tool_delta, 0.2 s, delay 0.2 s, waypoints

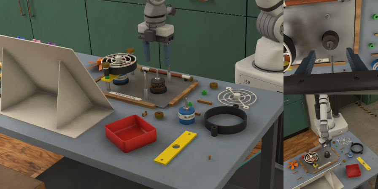R 11 577 1421, -1 100 -1, 83 1 -56, 66. Base. Camera 699, -3 44 90, 100 7 0

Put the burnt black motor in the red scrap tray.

R499499574500501499500 B501500500
